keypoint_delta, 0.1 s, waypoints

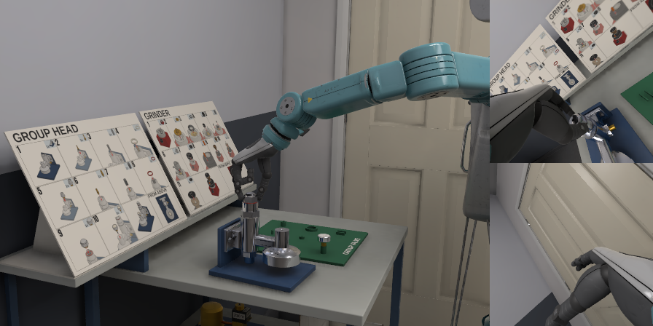R 793 122 1955, -94 1 34, 31 -33 89, 96, tips 15 -12 123, 21 106 124, 4 106 125. L 14 303 1218, 0 100 0, 96 0 -28, 12, tips 26 -28 124, 15 -67 126, 6 -45 62. Base. Camera 485, 0 19 98, 100 -1 0

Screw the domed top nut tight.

R500500501 L501500501496501502505501499t500500500i500501500m500500501 B500500500
